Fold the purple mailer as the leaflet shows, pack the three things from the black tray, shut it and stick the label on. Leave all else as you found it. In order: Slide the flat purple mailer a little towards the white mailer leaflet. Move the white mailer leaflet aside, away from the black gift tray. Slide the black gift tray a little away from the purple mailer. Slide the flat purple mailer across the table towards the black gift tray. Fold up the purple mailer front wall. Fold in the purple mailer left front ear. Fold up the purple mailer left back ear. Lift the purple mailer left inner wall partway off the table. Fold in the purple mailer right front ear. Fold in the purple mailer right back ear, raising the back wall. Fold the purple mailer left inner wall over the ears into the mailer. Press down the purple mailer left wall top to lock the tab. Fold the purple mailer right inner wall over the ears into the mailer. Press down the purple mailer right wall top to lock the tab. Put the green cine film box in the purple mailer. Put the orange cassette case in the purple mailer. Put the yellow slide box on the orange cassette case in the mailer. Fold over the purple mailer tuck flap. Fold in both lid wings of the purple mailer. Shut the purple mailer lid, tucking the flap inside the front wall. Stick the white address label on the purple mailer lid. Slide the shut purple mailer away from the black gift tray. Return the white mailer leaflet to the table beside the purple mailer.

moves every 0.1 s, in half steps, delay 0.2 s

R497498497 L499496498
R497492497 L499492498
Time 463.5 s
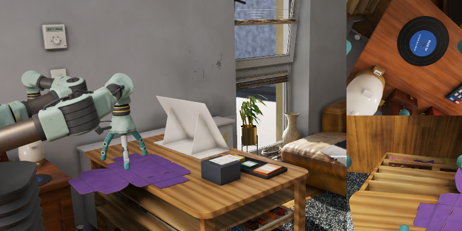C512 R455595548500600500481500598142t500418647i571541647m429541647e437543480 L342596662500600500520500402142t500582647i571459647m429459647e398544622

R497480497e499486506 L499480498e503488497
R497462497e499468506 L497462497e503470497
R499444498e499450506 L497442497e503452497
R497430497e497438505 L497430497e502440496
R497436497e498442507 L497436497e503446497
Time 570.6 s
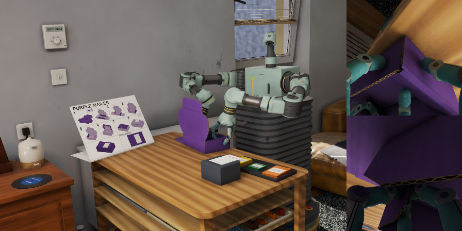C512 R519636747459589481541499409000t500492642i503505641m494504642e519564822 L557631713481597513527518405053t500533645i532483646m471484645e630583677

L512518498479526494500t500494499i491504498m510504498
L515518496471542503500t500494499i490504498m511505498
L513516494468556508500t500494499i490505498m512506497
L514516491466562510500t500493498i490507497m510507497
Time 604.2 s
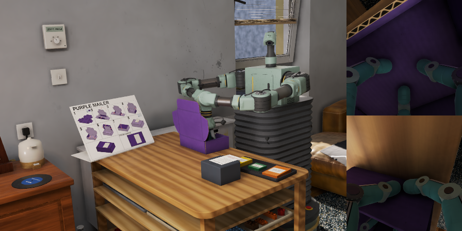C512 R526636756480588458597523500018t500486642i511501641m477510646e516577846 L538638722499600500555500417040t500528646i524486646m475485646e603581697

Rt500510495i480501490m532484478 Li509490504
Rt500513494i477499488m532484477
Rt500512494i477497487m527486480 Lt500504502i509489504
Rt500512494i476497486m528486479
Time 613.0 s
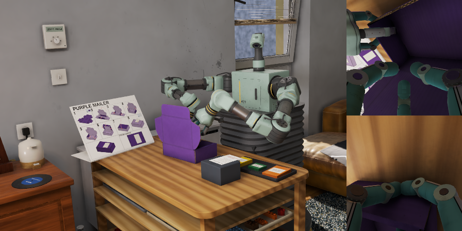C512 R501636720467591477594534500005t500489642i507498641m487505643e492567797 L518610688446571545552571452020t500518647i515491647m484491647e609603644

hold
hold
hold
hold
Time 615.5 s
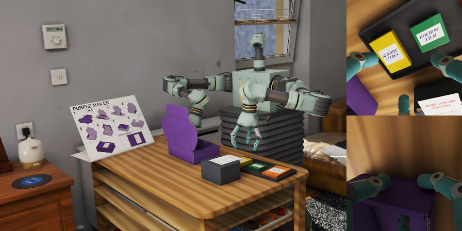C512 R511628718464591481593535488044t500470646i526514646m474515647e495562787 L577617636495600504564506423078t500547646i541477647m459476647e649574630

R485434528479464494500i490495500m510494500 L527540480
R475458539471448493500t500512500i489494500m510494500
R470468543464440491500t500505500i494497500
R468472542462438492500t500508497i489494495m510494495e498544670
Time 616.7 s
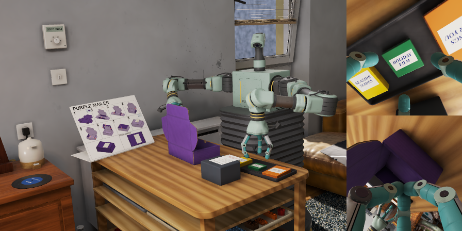C512 R498605728518568429579533552000t500492644i506503644m493503644e496572840 L584625631500600500563500422078t500547646i541477647m459476647e654576631

R457472504461440491500t500499501i502501501m499501501
R471478503469456494500
R486486501482474497500i502501501
hold
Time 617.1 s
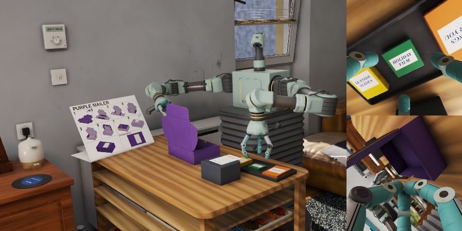C512 R492601729543554427563540567004t500489646i508505646m491505646e496577837 L584625631500600500563500422078t500547646i541477647m459476647e654576631

hold
hold
hold
L500530500
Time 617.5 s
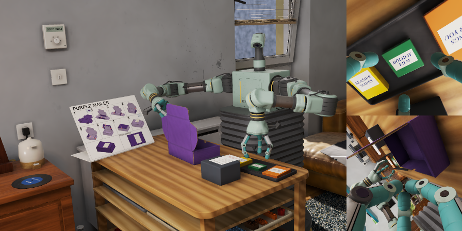C512 R491599729549549428558544569006t500489647i509505646m491505646e495579834 L584625631500600500563500422078t500547646i541477647m459476647e654576631

L500556500
L500564500
L500554500
L501540502
L501534502
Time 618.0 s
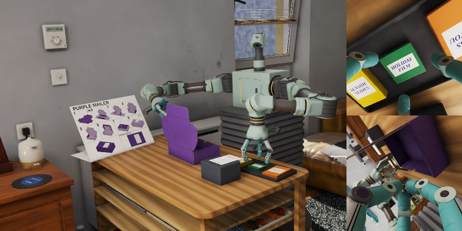C512 R491599729548550428558543569006t500489647i509505646m491505646e495579834 L584632630500600500563500422078t500547646i541477647m459476647e654580631

hold
L501514502
hold
hold
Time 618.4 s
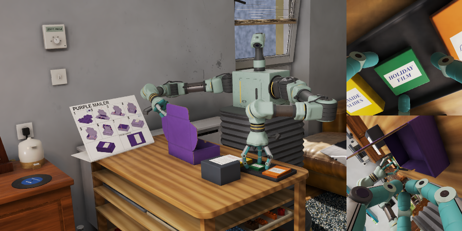C512 R491599729548550428558544569006t500489647i509505646m491505646e495579834 L584637630500600500563500422078t500547646i541477647m459476647e655582631

hold
Lt500492500i493504500m507504500
Lt500488500i489506500m510506500
Lt500488500m510506500
Lt500499500i498501499m502502499
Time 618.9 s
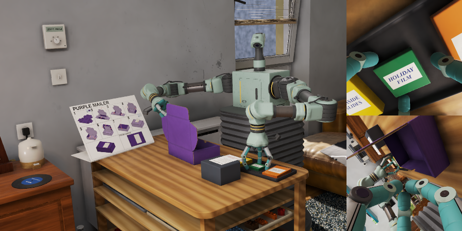C512 R491599729548550428558544569006t500489647i509505646m491505646e495579834 L584637631500600500563500422072t500543646i538478647m462478647e655582631

Lt500499499i493503498m507503498
Lt500494498i487507496m514507496
Lt500490497i483509495m517509495
L501500502i483507495m517508495
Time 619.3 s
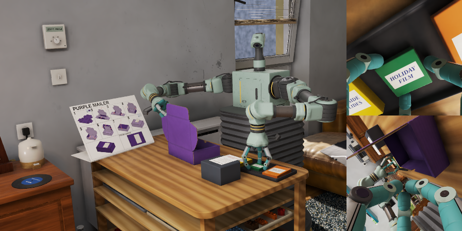C512 R490599729548550428558543569006t500489647i509505646m491505646e495579834 L584637630500600500563500422062t500537646i535481646m465481647e655582631

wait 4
L501492502
L501478502
L500448503
L497412505
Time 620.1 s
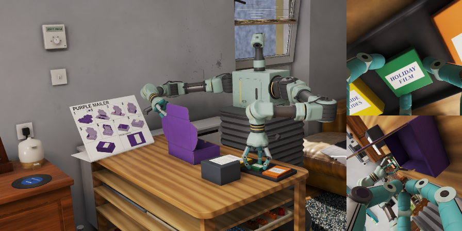C512 R491599729548550428558543569006t500489647i509505646m491505646e495579834 L584637630500600500563500422059t500535645i534483646m465482646e655582631

L483396520
L458402543500502500500
L431430567t500495499i483505496m518504496
L412460586499504498500t500498500i482503496
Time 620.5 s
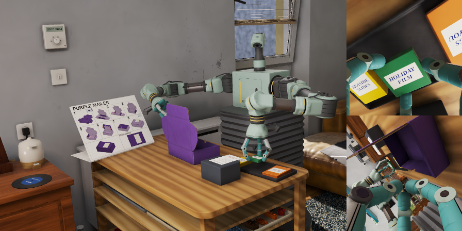C512 R491599729548550428558543569006t500489647i509505646m491505646e495579834 L583626631499600500563500422057t500533645i534484646m465484646e653576631

L403482593499506498500t500498500i484504496m516504496
L400496599500506500500
L400498599501506502500
L398500600501506502500i484504496
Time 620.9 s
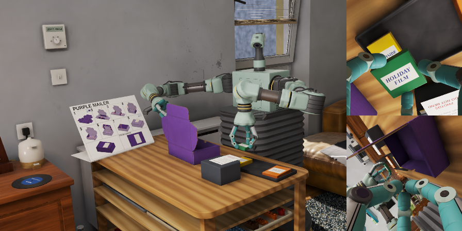C512 R490600729548550428558543569006t500489647i509505646m491505646e495579834 L568616645500600499561499421053t500529644i534485646m465486646e633573631

L400500599500506500500
L400500599500506500500
L400500599500506500500
L400500599501506502500
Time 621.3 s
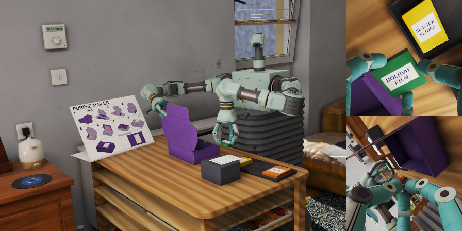C512 R490599729548550428558543569006t500489647i509505646m491505646e495579834 L554616659500600500559500419053t500528644i534485646m465486646e618573634

L400500599501506502500
L400500599501506502500
L400500599498506501500
L400500599498508501500
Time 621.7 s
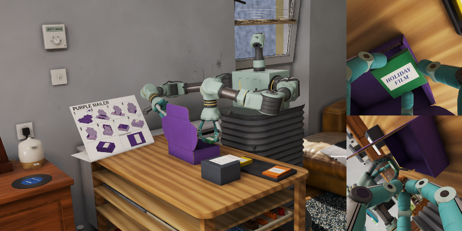C512 R490600729548550428558544569006t500489647i509505646m491505646e495579834 L535616677500600500556500417053t500528644i534485646m465486646e594573646

L401500597
L403500596501506502500
L422500578
L453500550
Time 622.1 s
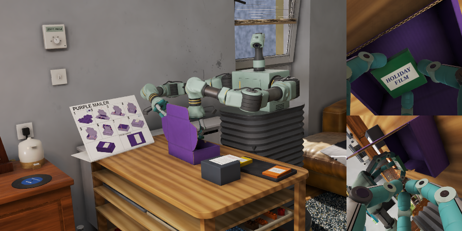C512 R490600729548550428558544569006t500489647i509505646m491505646e495579834 L518616693501600499553499415053t500528644i534485646m465486646e577571661

L481500521
hold
Lm517503496
hold
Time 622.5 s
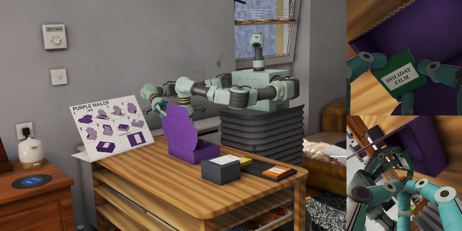C512 R490600729548549428558544569006t500489647i509505646m491505646e495579834 L510616701500600500552500414053t500528644i534485646m465486646e571570668

hold
Li484503496
hold
L503502497
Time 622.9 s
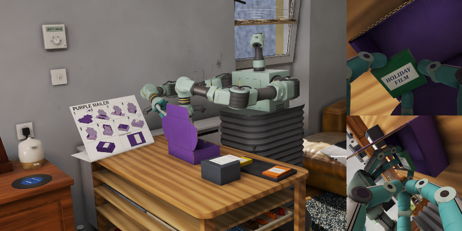C512 R490599729549549428558544569006t500489647i509505646m491505646e495579834 L510616701500600500552500414053t500528644i534485646m466486646e571570668

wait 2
L504546499
L504586499
L504610499e505582503
L503600500t500499499
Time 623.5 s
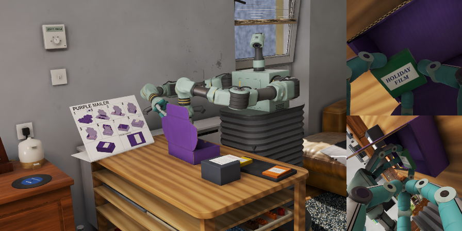C512 R490599729548549428558544569006t500489647i509505646m491505646e495579834 L510621701500600500552500414053t500528644i534485646m466486646e572574668

L503578500
L504558502
L503534500e500512503
L503518500i488503497m512503497
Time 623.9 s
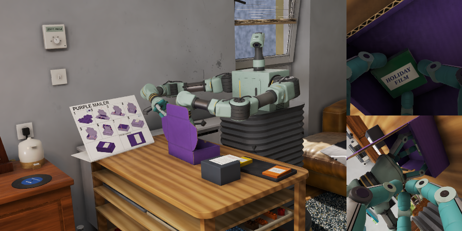C512 R490600729548549428558544569006t500489647i509505646m491505646e495578834 L510635701500600500552500414053t500529644i534485646m466486646e573585669

Lt500499500i496501499m504501499
Lt500501500i501500500m499500500
Lt500503500i502499500m498499500
Lt500504500i502498500m498498500
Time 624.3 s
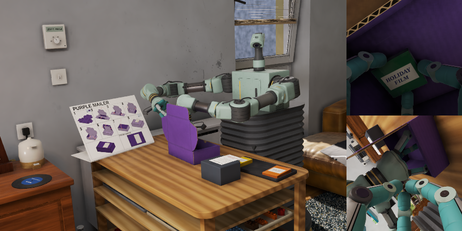C512 R490600729548549428558544569006t500489647i509505646m491505646e495579834 L510637701500600500552500414054t500528644i535485646m465486646e573585668

Lt500505500i503498500m497498500
Lt500512502i506494501m494494501
Lt500512503i504494501m497494501
Lt500510502i501495500m499495500
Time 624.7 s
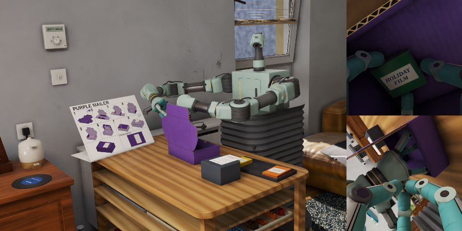C512 R490600729548549428558544569006t500489647i509505646m491505646e495579834 L510637701500600500552500414065t500536644i539483646m461483646e573585668

Li499497500m500497500
Lm500498500
hold
hold
Lt500501500
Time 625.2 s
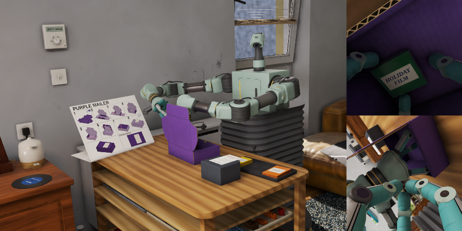C512 R490600729548549428558544569006t500489647i509505646m491505646e495579834 L510637701500600500552500414076t500546646i540477646m460477647e573585668

L502498499
L503480500
L503458500
L503422500
L506396495t500504500i504498500m496498500
L530406473t500513500i511494500m489493500
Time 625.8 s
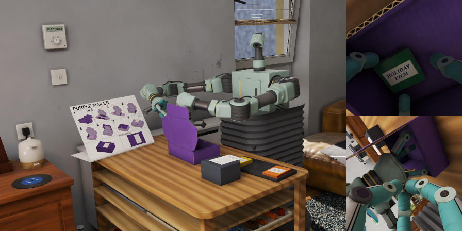C512 R490600729549549428558544569006t500489647i509505646m491505646e495579834 L510632701500600500552500414076t500546646i540477646m460477647e572581668

L556434448t500514500i513493500m488493500
L581468422500506500500
L595486408500514500500
L600496401500522500500
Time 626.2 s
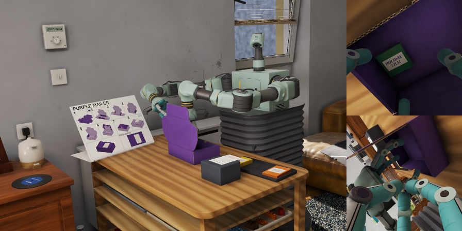C512 R490600729549549428558544569006t500489647i509505646m491505646e495579834 L517619694500600500551500414103t500560646i551471647m449471647e578573660

L602498400500528500500
L603500402500530500500
L603500402499532498500
L605500400499532498500
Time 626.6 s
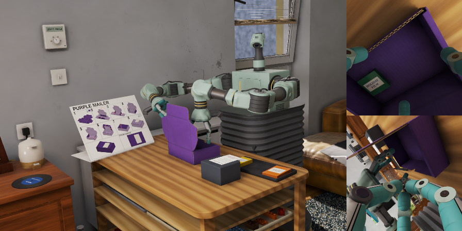C512 R490599729548549428558544569006t500489647i509505646m491505646e495579834 L532618678499600500539500408106t500561646i553470647m448470647e594572646

L603500399499532498500
L603500399502532499500
L602500400502532499500
L602500400500532500500
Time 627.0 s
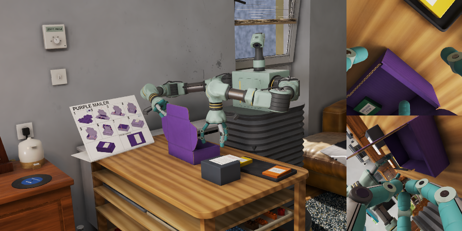C512 R490599729548549428558544569006t500489647i509505646m491505646e495579834 L549618662500600500522500402106t500561646i553470647m448470647e614570636

L603498402500532500500
L603500402500532500500
L603500402500532500500
L603500402499532498500
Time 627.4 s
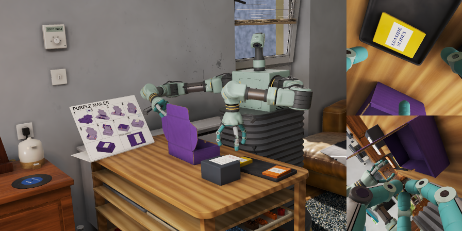C512 R490599729548550428558544569006t500489647i509505646m491505646e495579834 L565618645499600500504500400106t500561646i553470647m448470647e634568631

L602500400499532498500
L600498401499532498500
L601500403500532500500
L601502403500528500500
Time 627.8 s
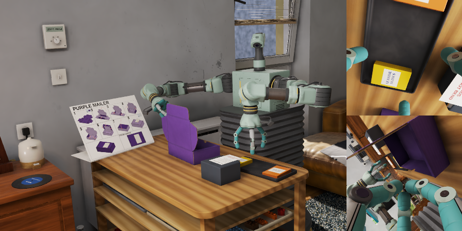C512 R491599729548550428558544569006t500489647i509505646m491505646e495579834 L581617629500600500486500401106t500561646i553470647m448470647e652566630

L600508404500524500500
L584530420499518498500
L565550438497510500500
L539550465
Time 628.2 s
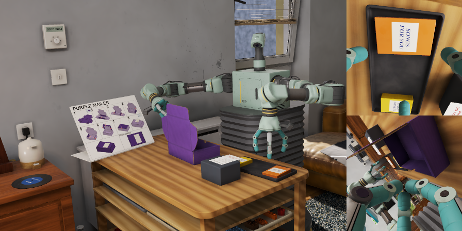C512 R491599729548550428558544569006t500489647i509505646m491505646e495579834 L595618615500600501473501404106t500561646i553470647m448470647e662566632

L520532483
hold
L503504500500500500500
hold
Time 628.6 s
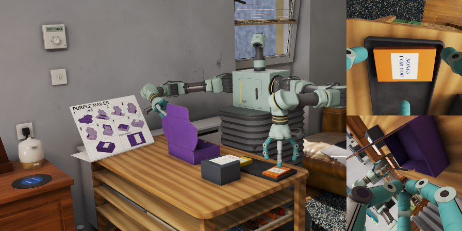C512 R491599729548550428558543569006t500489647i509505646m491505646e495579834 L602625608500600500470500405106t500561646i553470647m448470647e668568633

hold
L500500503
hold
L500504503
L498528501
L500554500
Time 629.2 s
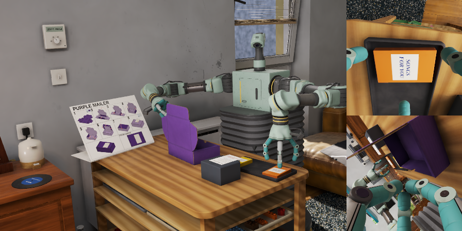C512 R491599729548550428558543569006t500489647i509505646m491505646e495579834 L602625608500600500470500405106t500561646i553470647m448470647e668568633

L500560500
L501550502
L500530503
hold
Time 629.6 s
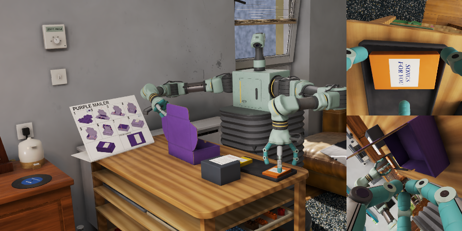C512 R491599729548550428558543569006t500489647i509505646m491505646e495579834 L601631608500600500470500405106t500561646i553470647m448470647e668571633

L495506509
L487502516
L482500522
L481502521
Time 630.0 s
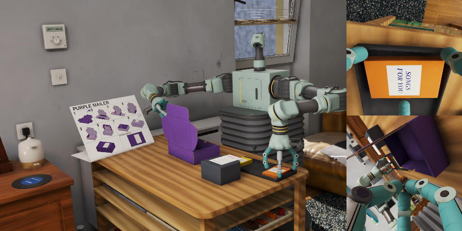C512 R491599729548550428558544569006t500489647i509505646m491505646e495579834 L601635609500600500470500405106t500561646i553470647m448470647e667572633

L490510513
L500520503
L506520498
hold
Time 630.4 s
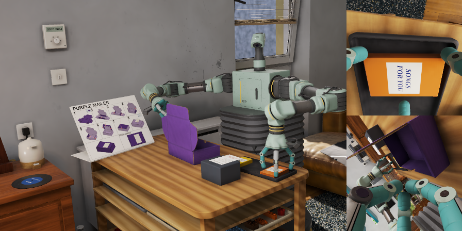C512 R491599729548550428558543569006t500489647i509505646m491505646e495579834 L598635611500600500470500405106t500561646i553470646m448470647e666572632

hold
hold
Lt500492500i496502500m503502500
Lt500486500i489506500m510506500
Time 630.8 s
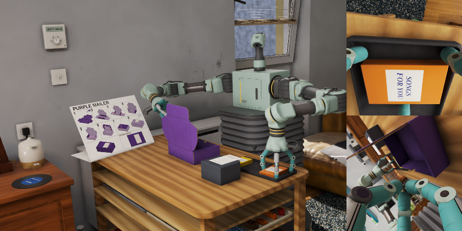C512 R491599729548550428558543569006t500489647i509505646m491505646e495579834 L599637611500600500470500405106t500561646i553470646m448470647e666573632

Li489506500
Lt500503500i499500500m501500500
Lt500501500i496501500m507504500
Lt500494500i489504500m514509499
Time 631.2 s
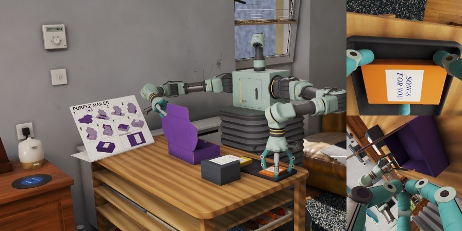C512 R491599729548550428558543569006t500489647i509505646m491505646e495579834 L599637611500600500470500405090t500551646i546475646m452472647e666573632

Lt500488499i485507498m518511498
Lm516510498
Lt500485498i482507497m523513496
Li484504498m523514496
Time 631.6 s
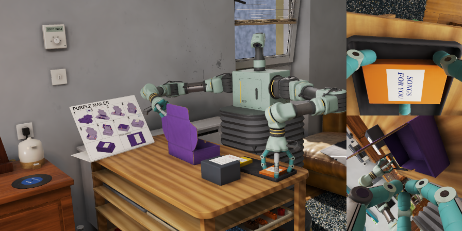C512 R491599729548550428558543569006t500489647i509505646m491505646e495579834 L599637611500600500470500405085t500550646i543479646m453473647e666573632

L501498502i485502499m521514497
L501484502t500489499i486500499
L500464503m520516497
L498428504i486499498
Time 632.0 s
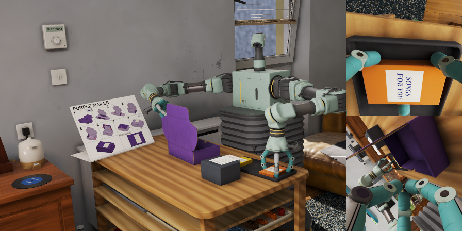C512 R491599729548550428558543569006t500489647i509505646m491505646e495579834 L599637611500600500470500405082t500547646i541480646m452472647e666573632

L490400510
L467396530
L442412553500502500500i486506498m524512497
L418446576500506500500
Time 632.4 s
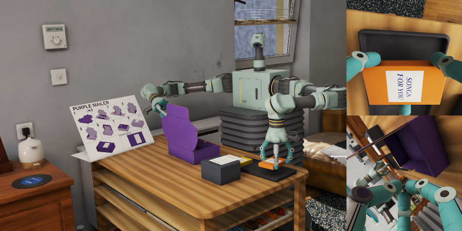C512 R491599729548550428558543569006t500489647i509505646m491505646e495579834 L598626611500600500470500405082t500547646i539479646m451473647e666570632

L404472588500508500500
L399492594500510500500i486501498m522513497
L396498597500510500500t500493499i489498499m519512498
L396500597500508500500t500496499i491496499m517511498
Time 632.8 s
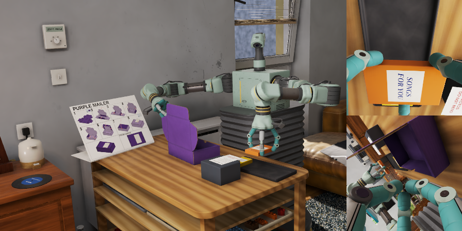C512 R490599729548550428558543569006t500489647i509505646m491505646e495579834 L585616623500600500467500406080t500545647i539483646m452472647e657566631

L394500595500508500500t500497499i492495499m515510498
L394500595500508500500i493495499m514510499
L394500595500510500500t500496500i491497499m517511499
L397500595501510502500t500494499i490498498m519512498
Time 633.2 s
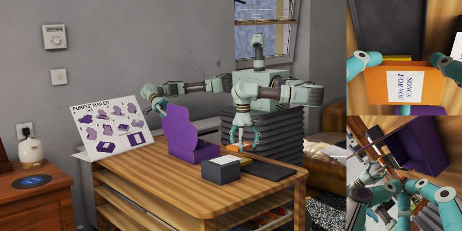C512 R491599729548550428558543569006t500489647i509505646m491505646e495579834 L568616638500600500463500407081t500546646i539481646m451472646e640566630

L397500595501510502500t500493499i489499498m521512498
L397500595501508502500
L394500595500508500500i489498499
L394500595500508500500t500494499m520512498
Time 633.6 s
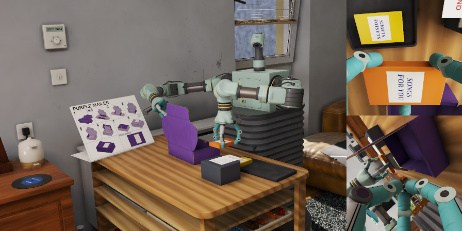C512 R490599729548550428558543569006t500489647i509505646m491505646e495579834 L549616655500600500457500410080t500545646i538481646m450473646e616566635

L398500593500510500500t500495499i490497499m519512498
L407498588
L419498575
L447500552500502503500
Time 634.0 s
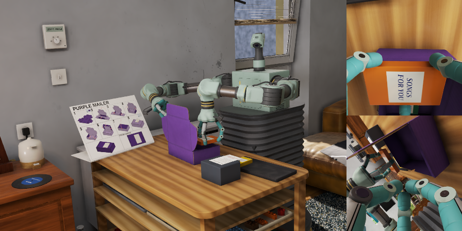C512 R490600729548550428558543569006t500489647i509505646m491505646e495579834 L532616671501600500453500412080t500545646i538481646m450473646e597565645

L473500527
hold
hold
hold
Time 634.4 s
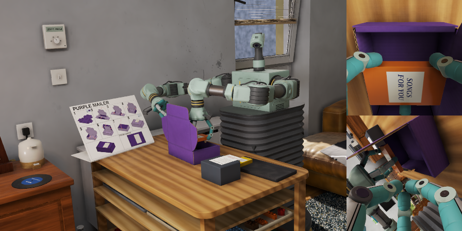C512 R490600729548549428558544569006t500489647i509505646m491505646e495579834 L525616677500600500452500412081t500546646i538481646m450473646e589564650

hold
L502546499i489497499m520512498
L503588497
L506612498
L506602498
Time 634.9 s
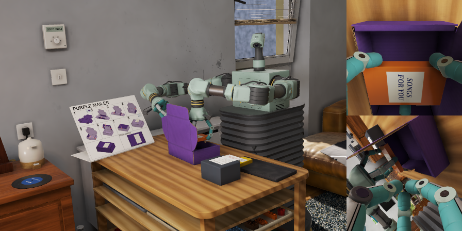C512 R490599729548549428558544569006t500489647i509505646m491505646e495579834 L524617677500600500452500412080t500546646i538481646m450473646e589565650

L504578499t500494499i492502498m521510498
L503556500
L503534500
Lt500496499i493500499m514508499
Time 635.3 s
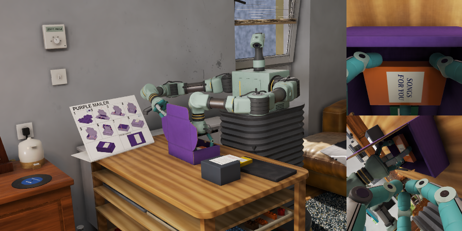C512 R490600729549550428558543569006t500489647i509505646m491505646e495579834 L525634677500600500452500412080t500545646i538482646m450472646e590577649

Lt500499500i497500500m504503500
Lt500501500i500499500m499500500
Lt500502500i501498500m498499500
Lt500503500i503497500m497499500
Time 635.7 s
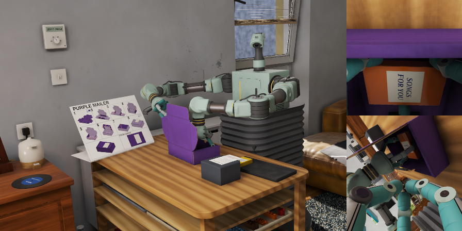C512 R490599729548549428558544569006t500489647i509505646m491505646e495579834 L525637677500600500452500412082t500546646i539482646m450471646e590579649

Lt500505500i504497500m497499500
Lt500512500i513490500m491495500
Lm494496500
Li508492500m498498500
